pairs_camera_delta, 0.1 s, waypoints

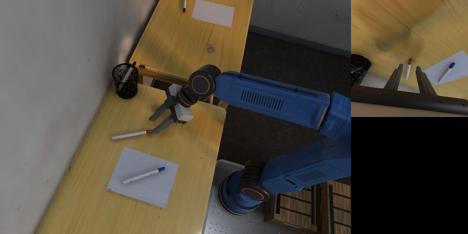R -77 27 940, -62 50 60, 25 85 -46, 42. Camera 891, 10 -49 -86

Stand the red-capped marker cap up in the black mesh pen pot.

position x=-21 y=+19 z=+24
